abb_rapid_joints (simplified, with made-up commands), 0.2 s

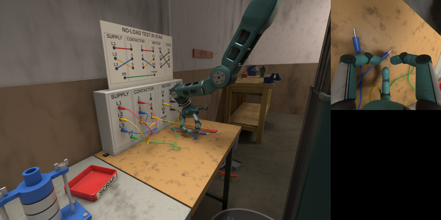R joints 8 20 60 -25 -105 -99, 365 -45 34, -40 34 -85, 24 93 26, 24, tips 0 -20 137, 17 10 136, -17 10 136. Torso joints 765. Base. Camera 47 667 381, 56 -79 -27, -82 -57 -4
MoveAbsJ [8.4,19.6,60.0,-24.5,-104.7,-98.5], v10, fine, tool0;
g_MoveTo 23.6;
Set_thumb [0.0,-20.3,136.5];
Set_index [17.4,10.1,136.3];
Set_middle [-17.2,9.9,136.1];
Set_torso [765.2];
Set_base [0.0,0.0,0.0];

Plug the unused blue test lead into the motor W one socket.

MoveAbsJ [7.5,18.3,58.9,-23.9,-102.8,-96.7], v100, fine, tool0;
g_MoveTo 23.9;
Set_thumb [0.0,-20.3,136.6];
Set_index [17.2,10.0,136.5];
Set_middle [-17.4,10.1,136.3];
Set_base [0.1,0.0,0.0];
